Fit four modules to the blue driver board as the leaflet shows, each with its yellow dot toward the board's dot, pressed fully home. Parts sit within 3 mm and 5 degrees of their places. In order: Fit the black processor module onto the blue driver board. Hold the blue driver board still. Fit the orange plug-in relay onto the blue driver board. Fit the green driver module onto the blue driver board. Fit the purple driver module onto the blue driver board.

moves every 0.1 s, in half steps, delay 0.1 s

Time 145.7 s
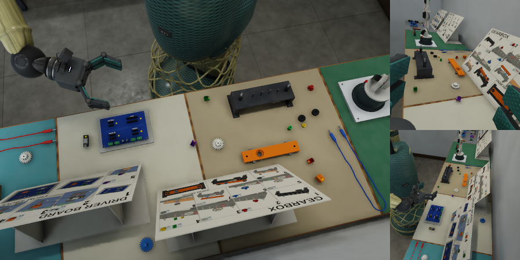C569 R446667347596521481478510403112e354596456

hold
B496500500
B485500500
B471500500
B459500500
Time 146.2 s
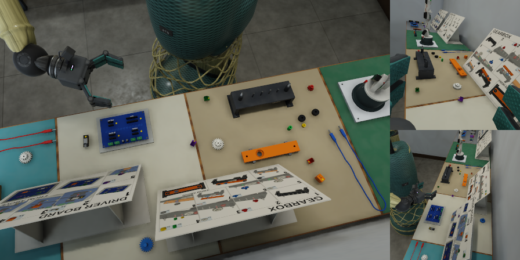C569 R449667353596521481479510403112e358596461

B449500500
B443500500
B441500500
B442500500
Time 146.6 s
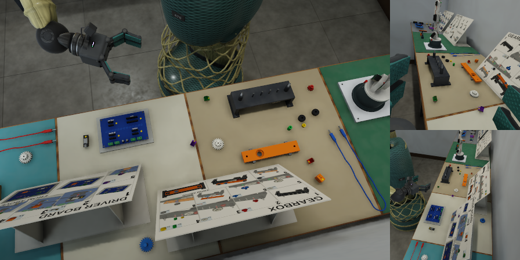C569 R462667373596521481479510403112e370596482

B448500500
B457500500
B469500500
B483500500
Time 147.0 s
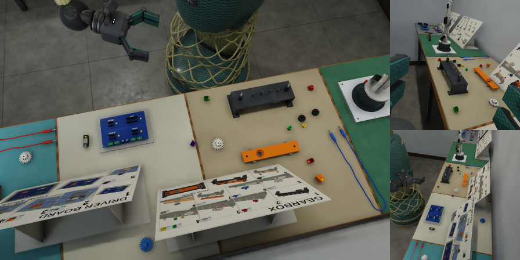C569 R472667389596521481478509403112e380596498

hold
hold
hold
hold
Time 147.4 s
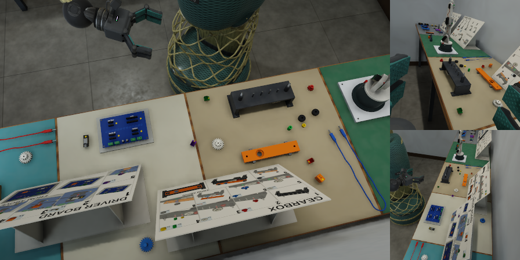C569 R473667390596521481479510403112e381596499

hold
hold
hold
R499500498500502500460
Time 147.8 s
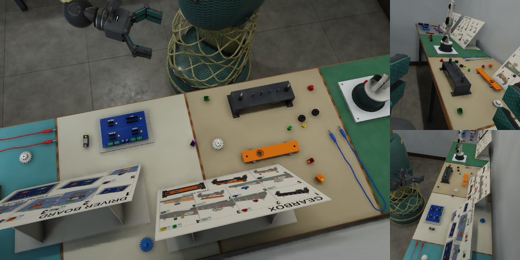C569 R473667390596521481479510403112e381596499

R487508487499508503460
R470516474500514507460
R453524459501522509474
R440530446502530511500
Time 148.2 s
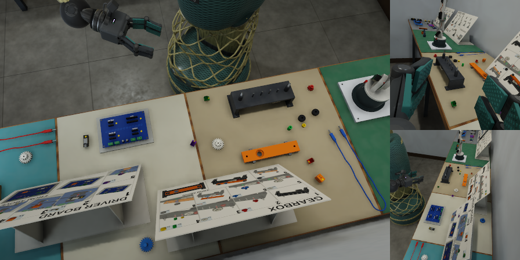C569 R467670384592525471468509406066e381596499

R433532439503534512500
R433532439503534515500
R434532438504534514500
R432532438504536514500
